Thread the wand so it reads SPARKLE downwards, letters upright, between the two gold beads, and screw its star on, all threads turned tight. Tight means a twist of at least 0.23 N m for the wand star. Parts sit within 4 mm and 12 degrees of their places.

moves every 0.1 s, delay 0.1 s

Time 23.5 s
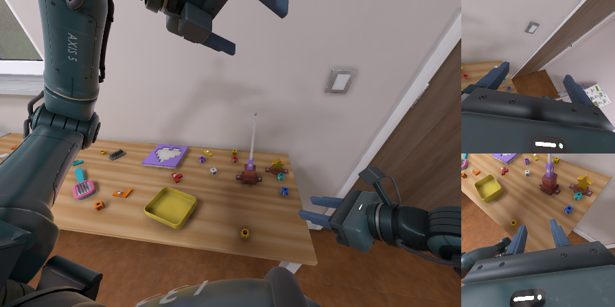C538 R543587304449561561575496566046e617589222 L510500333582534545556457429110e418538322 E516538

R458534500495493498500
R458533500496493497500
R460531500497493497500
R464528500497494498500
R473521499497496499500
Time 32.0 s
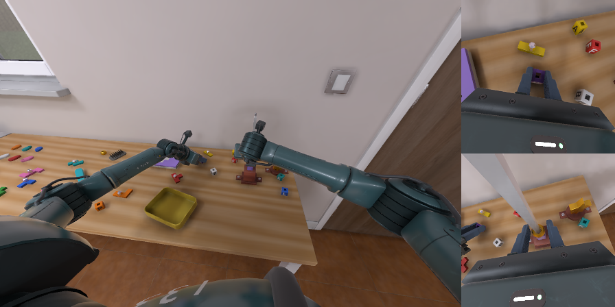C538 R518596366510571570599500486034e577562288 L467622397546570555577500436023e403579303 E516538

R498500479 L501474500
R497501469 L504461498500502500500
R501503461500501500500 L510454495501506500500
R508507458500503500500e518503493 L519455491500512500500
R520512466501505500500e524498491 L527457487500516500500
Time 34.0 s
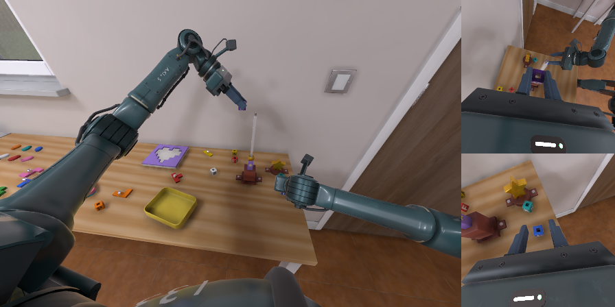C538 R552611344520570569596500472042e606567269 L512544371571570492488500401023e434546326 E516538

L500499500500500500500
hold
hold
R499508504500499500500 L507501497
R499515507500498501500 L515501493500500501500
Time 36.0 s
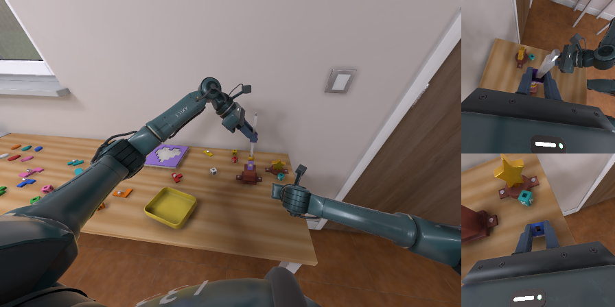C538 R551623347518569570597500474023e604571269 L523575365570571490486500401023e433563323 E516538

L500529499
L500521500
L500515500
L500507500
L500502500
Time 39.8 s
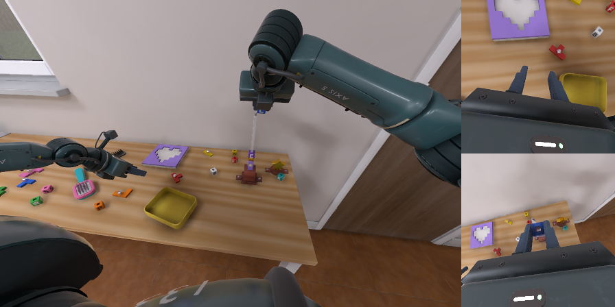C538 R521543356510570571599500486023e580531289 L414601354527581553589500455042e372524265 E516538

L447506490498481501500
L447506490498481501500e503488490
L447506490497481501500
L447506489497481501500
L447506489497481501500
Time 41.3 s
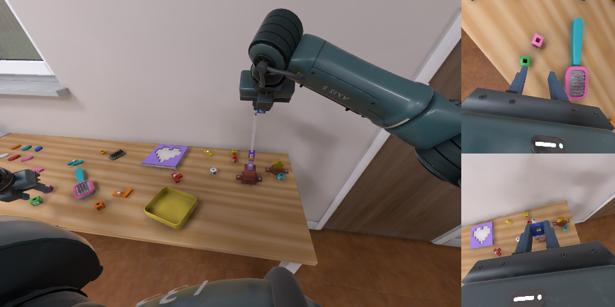C538 R521543356510569571599500486023e580531289 L329611337474588540583499556042e373519261 E516538

L484502496499494500500
L493500499
hold
hold
hold
R498501508500499499500 L500500500
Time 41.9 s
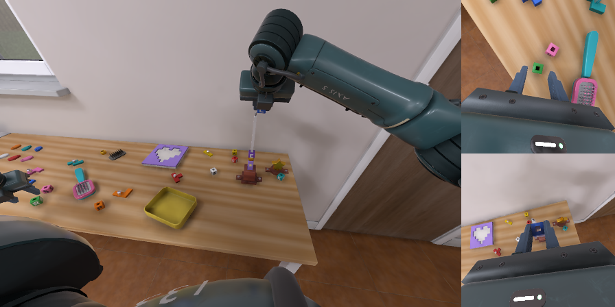C538 R521543356510569571599500486023e580531289 L323611336471588537578500562042e372522263 E516538

R497502517
R495503522500500499500
R495504522500500498500
R496507514
R499511506
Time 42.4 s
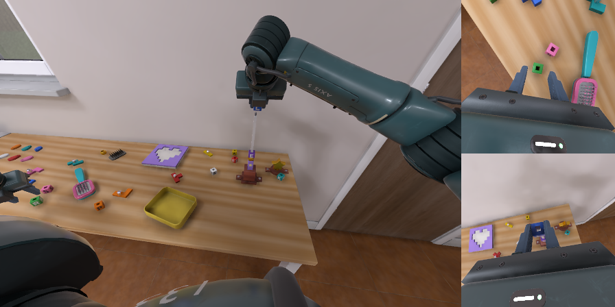C538 R519544364511570571599498486023e575530290 L323611336471588537578500562042e372522263 E516538

R501513502
R501515500
R500518500
R500524500
R500534500
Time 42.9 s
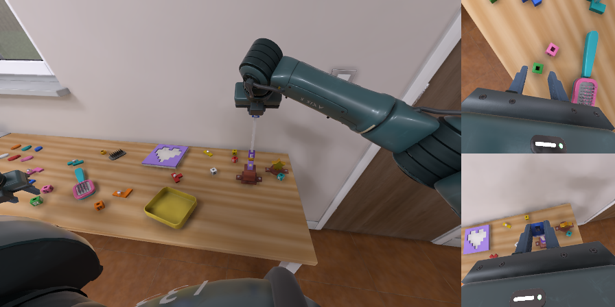C538 R519551366511569571599498487023e576534291 L323611336471588537578500562042e372522263 E516538

R500543500
R500548501
R501548500
R500541500
R500532500500500499500
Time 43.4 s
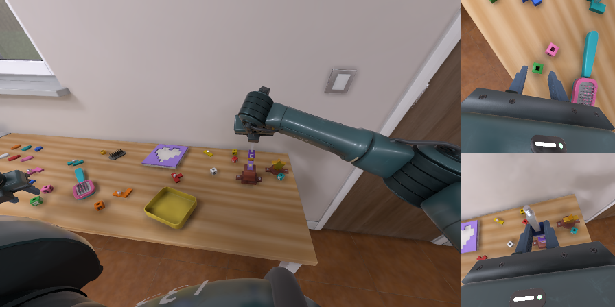C538 R519574366511569571599498486023e578546290 L323611336471588537578500562042e372522263 E516538

R500523500
R500516500
R500508500
hold
R500500500
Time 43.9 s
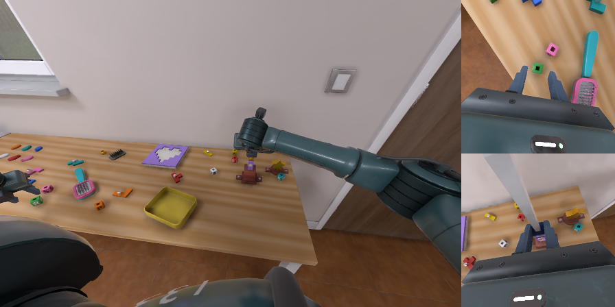C538 R518585366511569571599498486023e578552290 L323611336471588537578500562042e372522263 E516538

hold
R500500500500500500508
hold
hold
hold
R500499498500500500511
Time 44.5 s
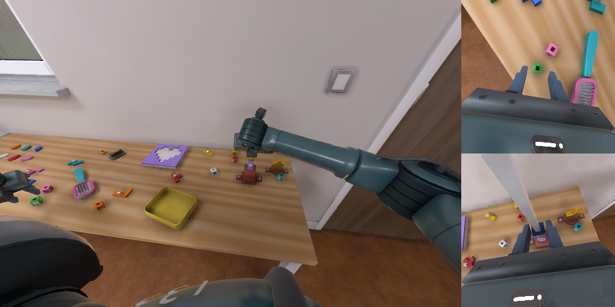C538 R518585366511569571599498486031e578552290 L323611336471588537578500562042e372522263 E516538

R499499491
R498500482
R499501471499498500500e515499495
R503501464498494500500
R511501467497489501500
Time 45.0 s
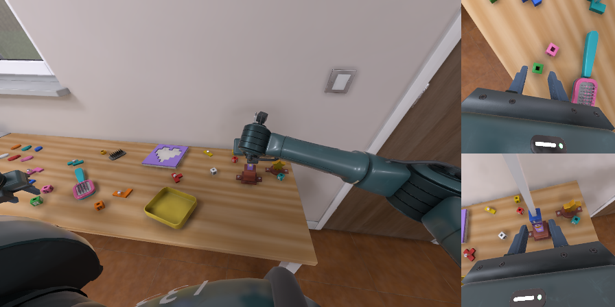C538 R518585356509570571599498489042e581553289 L323611336471588537578500562042e372522263 E516538

R519504476495485501500
R524509488494483500500
R526514498494482500500
R527519507495482500500
R529522513495482499500
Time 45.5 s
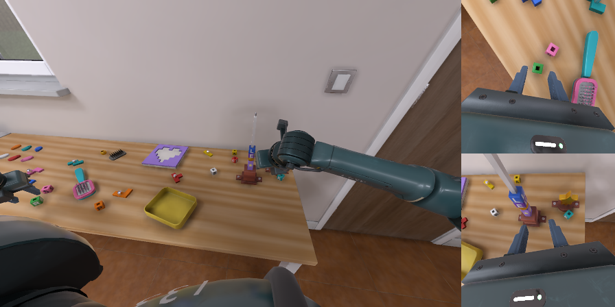C538 R529590348489576564598499518042e600554279 L323611336471588537578500562042e372522263 E516538

R530524515494482499500
R530525515494482499500
R530524515495482498500
R530523515496482498500
R528522513496483498500
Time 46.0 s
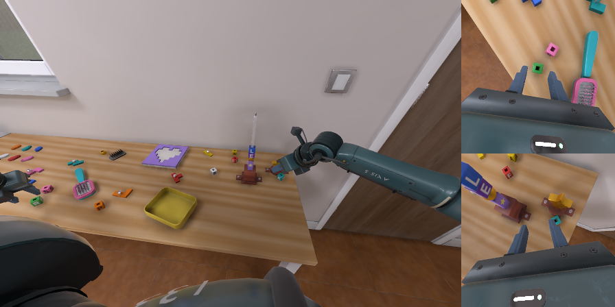C538 R545602356472582551587500549042e609556271 L323611336471588537578500562042e372522263 E516538

R526520512496485498500
R518515509497488498500
R512510506498492498500
R506505503500496499500
hold
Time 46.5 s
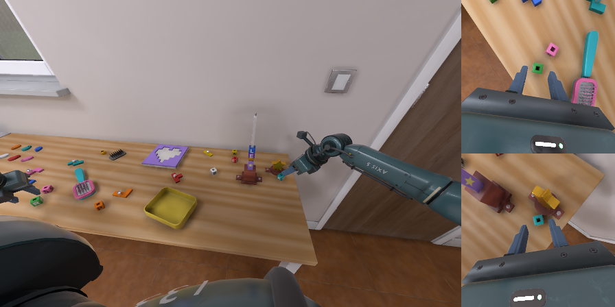C538 R556611362465585539575500566042e607559272 L323611336471588537578500562042e372522263 E516538

hold
R500500500500500500500
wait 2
R496506503500500500494
R492513506500499500500
R491519506499499499500
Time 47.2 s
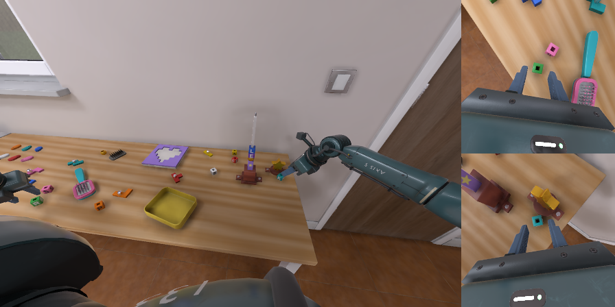C538 R555613363464585539574500567036e607560272 L323611336471588537578500562042e372522263 E516538

R494520505
R496519502
R499516500
R500509500
R501503500500500500485
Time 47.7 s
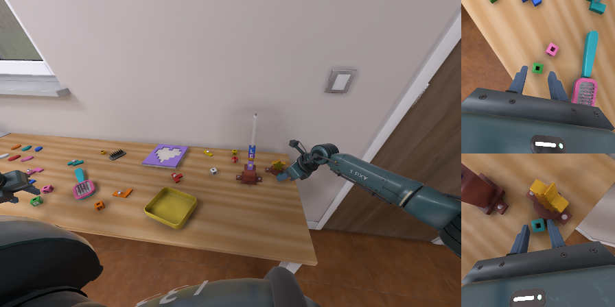C538 R552622364465585539574500567036e602564274 L323611336471588537578500562042e372522263 E516538

hold
R500500500500501500500
hold
R500500500500500500496
hold
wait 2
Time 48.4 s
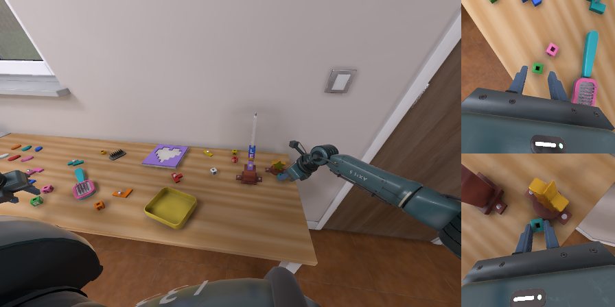C538 R552622364465585539574500567023e602565274 L323611336471588537578500562042e372522263 E516538

hold
R500492500
R499481500
R498468500500501500500
R496459498500503500500
R491453494500507500500
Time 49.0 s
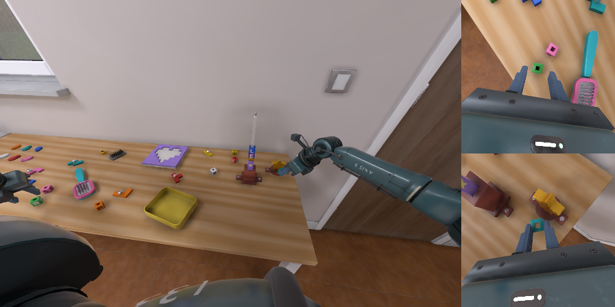C538 R552612364465585539575500566023e603561274 L323611336471588537578500562042e372522263 E516538

R486453491500511500500e507473500
R482453489501513500500e504471502
R480455488500515500500
R479455487500516501500
R479455486500515501500
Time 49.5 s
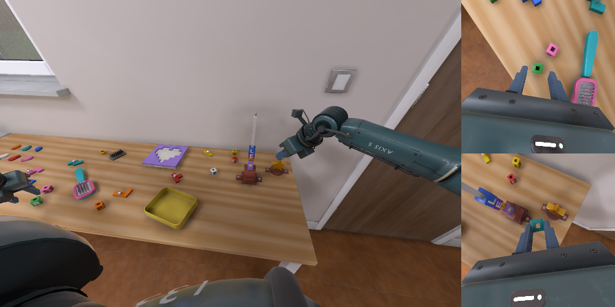C538 R543588358475585546588500548023e606547275 L323611336471588537578500562042e372522263 E516538

R479454486500515500500
R479455486500516500500
R478455487500516500500
R478455489500516501500
R478457494500517501500
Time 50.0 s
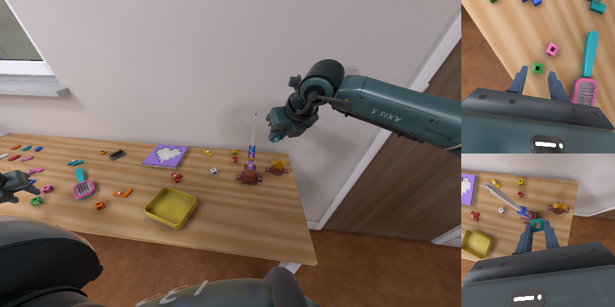C538 R532563351489585552598500521023e600533279 L323611336471588537578500562042e372522263 E516538

R478460500500518500500
R479465506500517500500
R481471510500515500500
R487480511500511500500
R491488508500507500500
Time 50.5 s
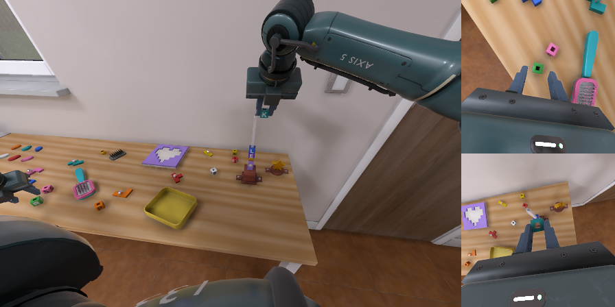C538 R521545353505585552600500491023e582518285 L323611336471588537578500562042e372522263 E516538

R496495504
R499498502501501500500
hold
hold
R499501507499500500500 L497506504
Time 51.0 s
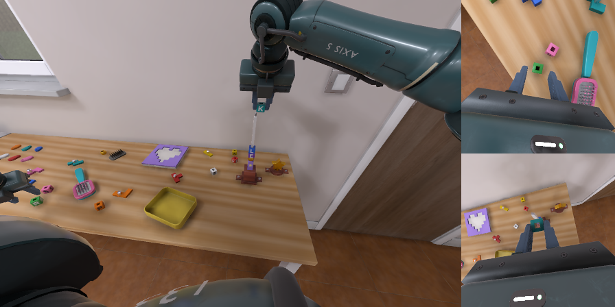C538 R520543355507585552599500486023e577516286 L323611336471588537578500562042e372522263 E516538

R498502514 L495512507
R496504519499500499500 L495518507
R496505519499500499500 L497519505500500501500
R498507513 L498517502
R499511506 L499514501500500500479
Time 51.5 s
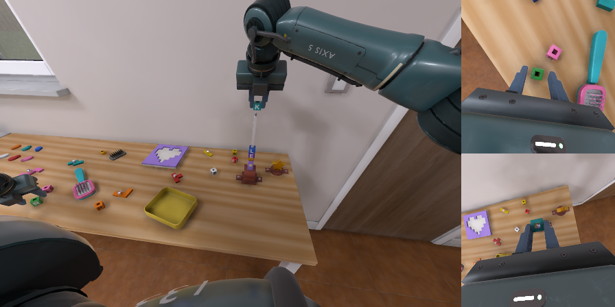C538 R518544363508586550599499486023e570517288 L321619339471588537578500562042e371528266 E516538

R500512501500500500500 L500508500500501500500
R500513500
R500515500
R500520500
R501529500 L500500500500500500496
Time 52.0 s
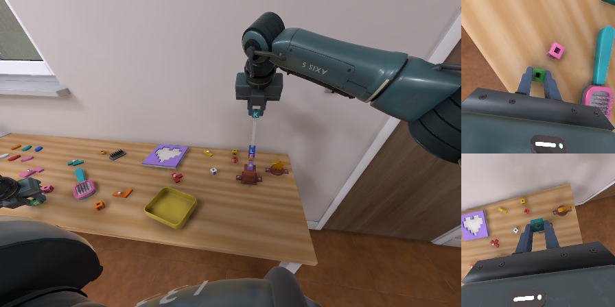C538 R518552364508586550599499486023e571520289 L321622339471588537579500562023e371531268 E516538

R501537501
R500542501
R500542500
R500536500
R500527500
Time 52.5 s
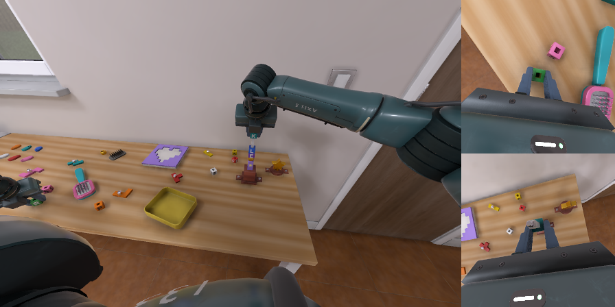C538 R518572364508586550599499486023e574530291 L321622339471588537579500562023e371531268 E516538

R500519500
R500514500
R500507500
hold
R500500500
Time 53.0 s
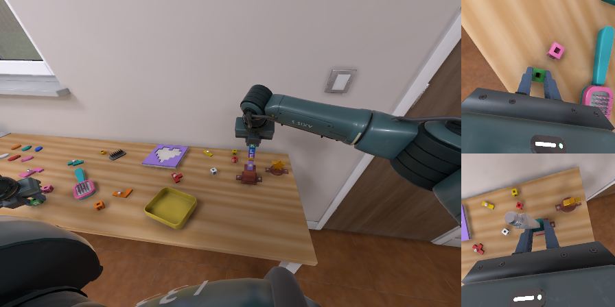C538 R518580364508586550599499486023e575535291 L321622339471588537579500562023e371531268 E516538

hold
R500500500500500499510
R500500500500500499508
R500500500500500500500
hold
hold
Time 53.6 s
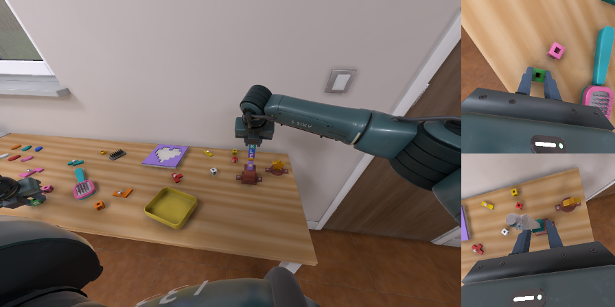C538 R518580364508586550599499486031e575535291 L321622339471588537579500562023e371531268 E516538

Le498505495
hold
Le498506494
L500500500e498507492
L501499501e498507492
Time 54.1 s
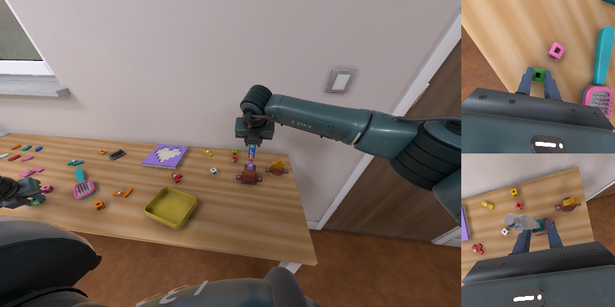C538 R518580364508586550599499486031e575535291 L321622339471588537579500562023e370533266 E516538

L500499501e498507495
Le499506494
Le499506494
L500499500e498508494
Le498508495
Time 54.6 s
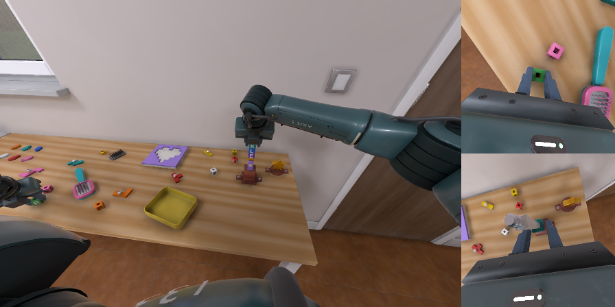C538 R518580364508586550599499486031e575535291 L321622339471588537579500562023e369537262 E516538

Le498509494
L499499500
Le499507494
Re500500500 L500499500500500501500e499510494
Re500499500 Le499511493
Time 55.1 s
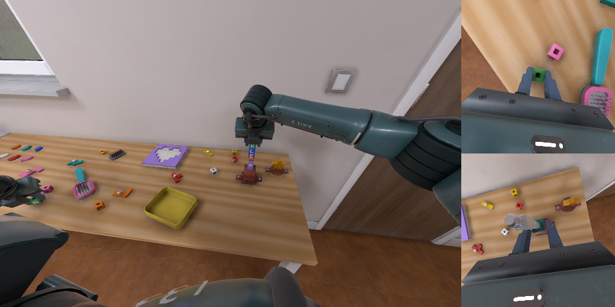C538 R518580364508586550599499486031e575535291 L321622339471588537578500562023e369540259 E516538

Le500511495
L499500500e500511495
L499499500e500512496
Le500514496
Le501513495
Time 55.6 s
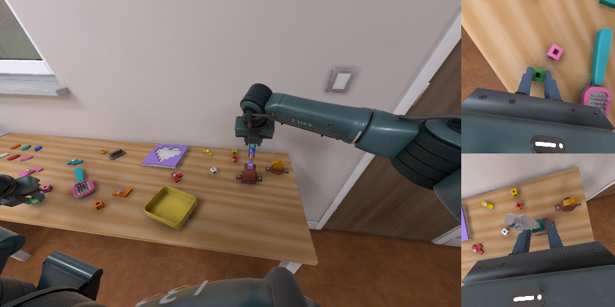C538 R518579364508586550599499486031e575534291 L321621339471588537579500562023e368546256 E516538

R500501498500500500511 L499499500e501513496
R499500491 L500491500e500505496
R498500482 L501481500
R499499470 L506469501500501500500
R503500460 L514461502500502500500
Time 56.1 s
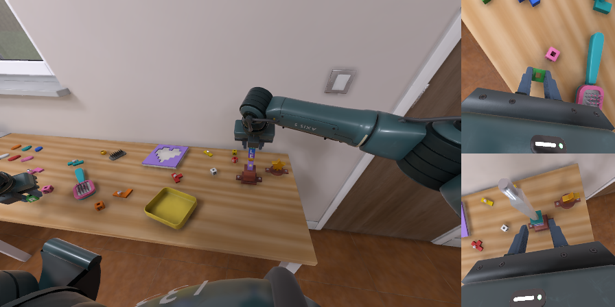C538 R518580358508586550599499486042e577534290 L322617339471588537579500562023e369551253 E516538

R512500454 L528464503500503500500
R522500453500500500500 L542473505500505500500e500500487
R531500456 L549480507500506500500e501503488
R536500459 L551482507500506500500e500500494
R542500466e543497471 L552483507500506499500e500499497
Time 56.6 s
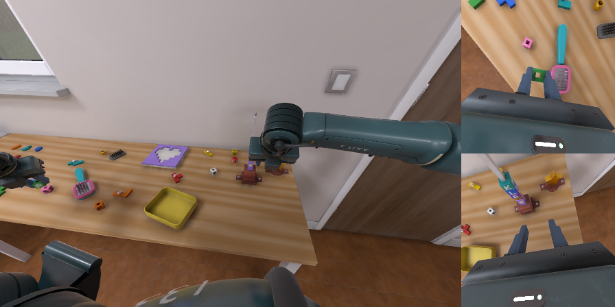C538 R528580334508586551599499486042e593533283 L341600341473588539583500555023e369550246 E516538

R547500473 L552484506500506499500
R548500479 L552483507500506499500
R545501484 L552484506500506500500
R535500490 L552484507500506500500e499499510
R524500494 L551484507500506499500e500501516
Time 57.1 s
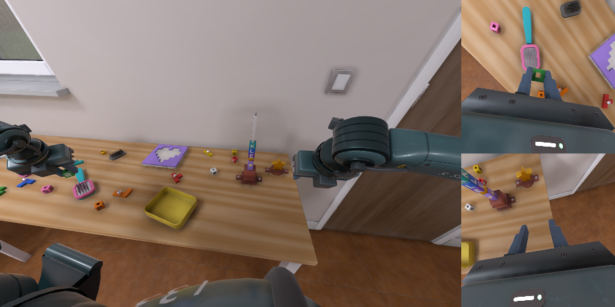C538 R552580322508586550599499486042e615534265 L369591344478588542589500546023e368548247 E516538

R511500497 L551483507500507499500
L552483506500507500500
L552484506499506500500
L551484507499506499500
L551483506500506499500
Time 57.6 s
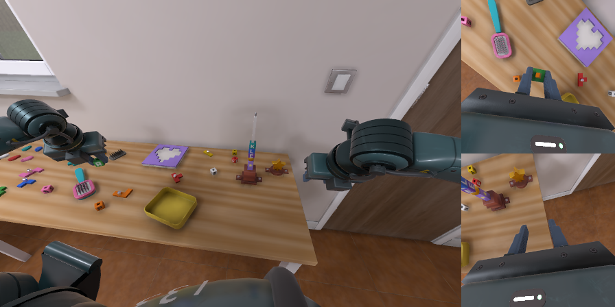C538 R556580321508586550599499486042e619534259 L397582347483588544594500535023e369547258 E516538

L552483506500506500500
L552483506500506500500
L552483507500507500500
L552483507501507500500
R501500500 L552483506500506499500
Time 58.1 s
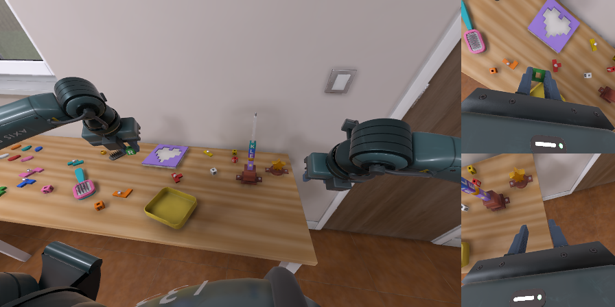C538 R556580321508586550599499486042e619534259 L425573350488588546597501524023e373541277 E516538

L552483506500506499500e522482539
L552483506500506500500e526476538
L551483506500506500500
L552483506500506500500
L552484506500506500500
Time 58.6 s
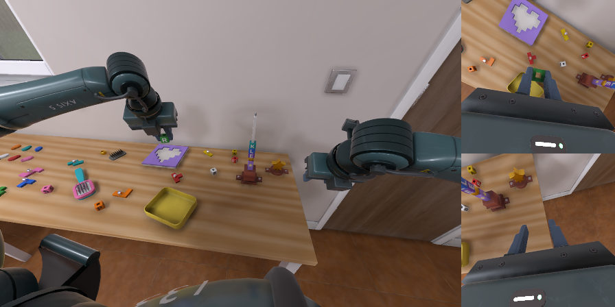C538 R556580321508586550599499486042e619534259 L453563353494588547599500513023e386531298 E516538

L551484506500506500500
L552484505500507499500
L552483505501507499500e539483522
L551483506500506500500e541481519
L552483506500506500500
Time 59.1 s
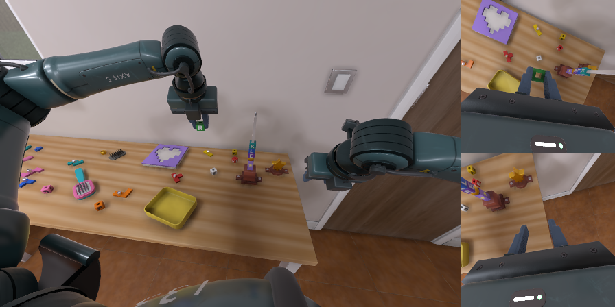C538 R556580321508586550599499486042e620534259 L481554355499588547600500501023e407522314 E516538

L551483506500506499500
L551483505501506499500
L549484505501506500500
L544486505501506500500
L533489504500504500500
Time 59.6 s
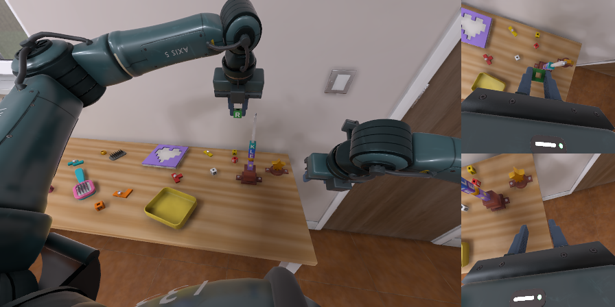C538 R556580321508586550599499486042e619535259 L508546358504588547599501490023e432515321 E516538

L522492502500503499500
L511496501
hold
hold
hold
L503501507500500501500
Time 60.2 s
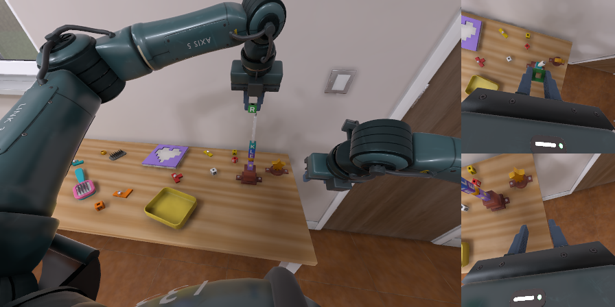C538 R556580321508586550599499486042e619535259 L516543359507588547599500486023e441513321 E516538

L507502514
L510504517500500501500
L510506516
L506509510
L502512504500500500500
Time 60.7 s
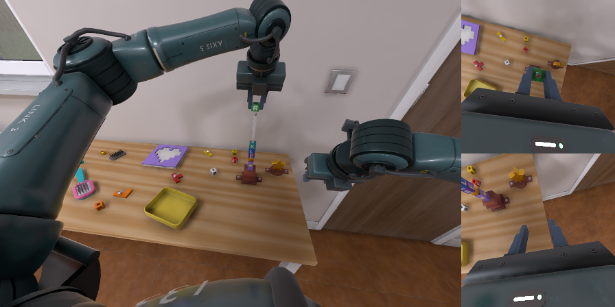C538 R556580321508586550599499486042e619535259 L520544365506588546599501486023e447514322 E516538

L500513501
L500513500
L500518500
L500526499
L500535500
